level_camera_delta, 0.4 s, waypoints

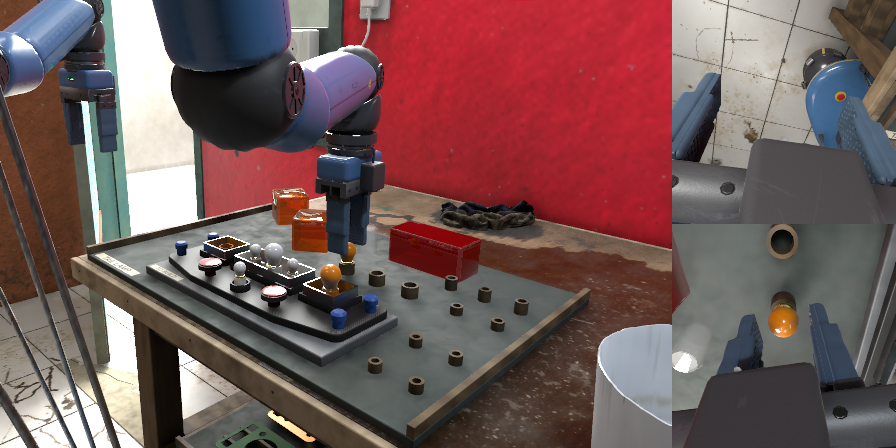R 23 261 751, 0 100 0, -54 0 -84, 39. L -428 175 1002, 0 100 0, 79 0 -61, 94. Base. Camera 320, 1 30 95, 100 -3 0

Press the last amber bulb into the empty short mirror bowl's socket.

R500513500500500500500 L500500500 B500500500
